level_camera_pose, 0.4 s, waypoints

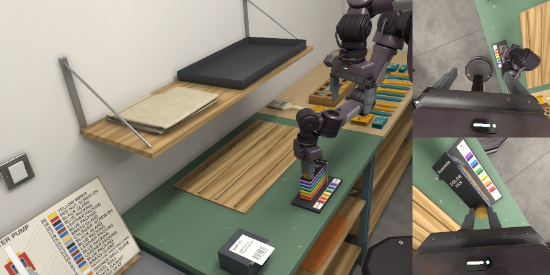R 262 784 1125, 0 100 0, 33 0 -94, 29. L 350 464 988, 0 100 0, -46 0 89, 110. Base. Camera 909, -6 47 88, 99 13 0
R565696531500600500533500406029 L588616497500600500454500589110 B500500500

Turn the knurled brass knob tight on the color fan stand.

R565696531500600500532500405050
